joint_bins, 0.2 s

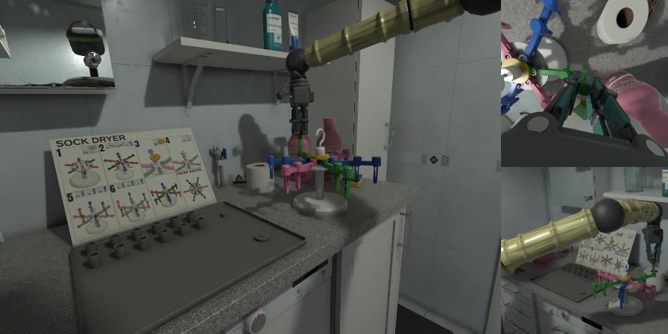R joints 121 49 45 73 115 78 -33, 859 -528 237, 0 -1 -100, 72 -69 1, 20. Torso joints 753. Base. Camera 326 224 307, 71 -66 -22, -69 -72 -5

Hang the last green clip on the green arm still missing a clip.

123 129 127 130 126 122 129 0 128 128 128 128
